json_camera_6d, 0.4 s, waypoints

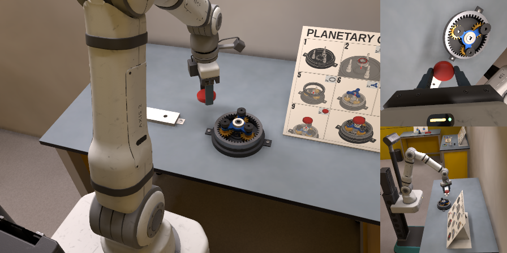R 46 -92 935, 6 71 70, 20 68 -71, 52. Camera 710, -7 -71 -70
{"arm": {"position": [0.046, -0.092, 0.935], "rotation": [0.978, -0.183, 0.096, 0.197, 0.681, -0.705], "gripper": 0.052}}

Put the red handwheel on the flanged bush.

{"arm": {"position": [0.116, -0.070, 0.883], "rotation": [0.981, -0.175, 0.078, 0.178, 0.680, -0.711], "gripper": 0.042}}
